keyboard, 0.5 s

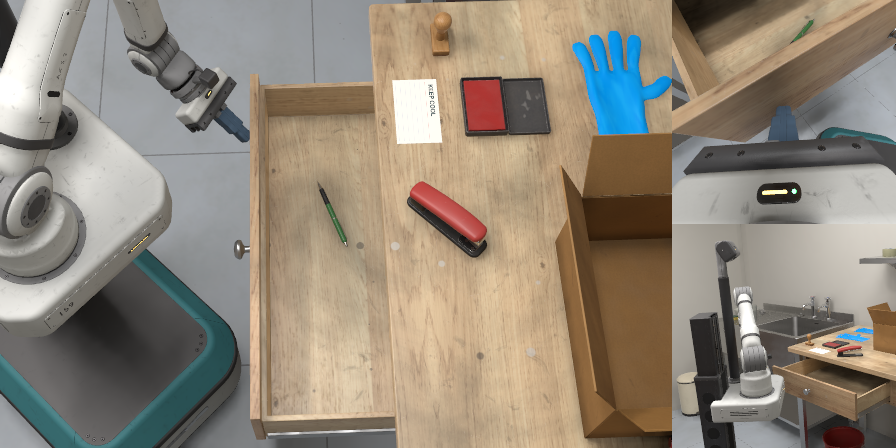R -163 1508 889, 64 69 -34, -47 1 -88, 0. Camera 1566, 0 90 43, 100 0 0

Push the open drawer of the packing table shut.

> d113 f3 w5 k5 l10
